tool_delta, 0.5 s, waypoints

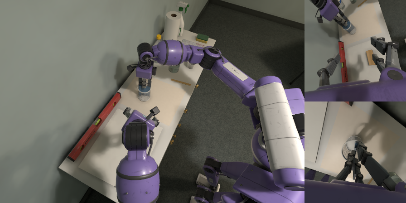R -1 804 649, 1 100 1, 18 -1 98, 1. L -17 655 351, 1 75 66, 85 34 -40, 100. Camera 920, 5 83 55, 100 -5 0

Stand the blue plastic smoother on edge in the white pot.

R500500496500500500515 L500501500500500500500
